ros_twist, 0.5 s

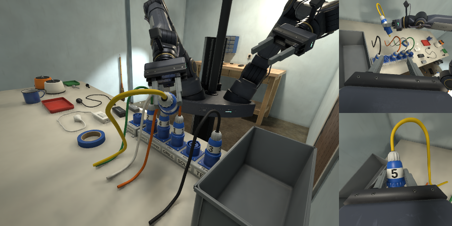R 658 -281 294, 79 12 -60, -2 -97 -22, 46. L 490 7 408, 17 -84 -52, -87 -37 32, 66. Camera 1033 -274 432, -91 0 -41, -3 100 6

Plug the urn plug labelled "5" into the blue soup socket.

right_twist: {linear: {x: -0.022, y: 0.061, z: 0.049}, angular: {x: -0.03, y: -0.56, z: 0.41}}
right_gripper: {position: 0.036}
left_twist: {linear: {x: 0.147, y: -0.158, z: -0.009}, angular: {x: 0.00, y: 0.10, z: 0.04}}
left_gripper: {position: 0.066}
